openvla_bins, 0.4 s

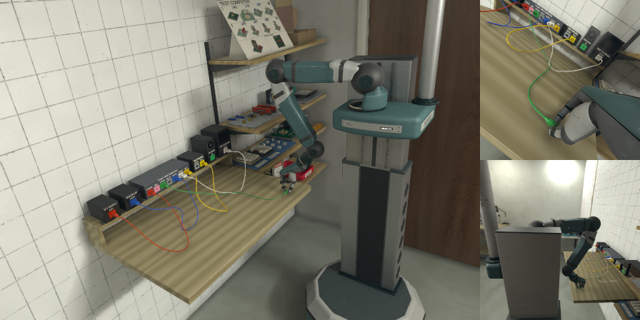R 213 133 1561, -2 95 30, -79 -20 58, 1, tips 16 33 125, 17 55 125, 7 44 66. Base. Camera 1589, -11 -91 -40

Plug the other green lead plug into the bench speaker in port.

127 128 127 148 97 95 0 127 126 129 128 130 129 128 129 127 128 128 128
